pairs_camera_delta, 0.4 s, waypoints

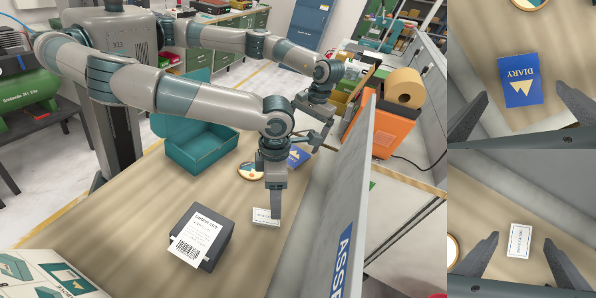R 138 138 616, 14 78 61, -13 63 -77, 81. L 280 -33 848, -12 76 64, -67 -54 52, 122. Base. Camera 584, 12 -76 -64

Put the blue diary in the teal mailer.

R: position x=-14 y=+52 z=+47 rotation rx=+0.0 ry=+0.0 rz=+0.1 | L: position x=-11 y=+54 z=+44 rotation rx=+0.1 ry=+0.0 rz=+0.0 | base forward=+0 left=+0 turn_left=+0.0
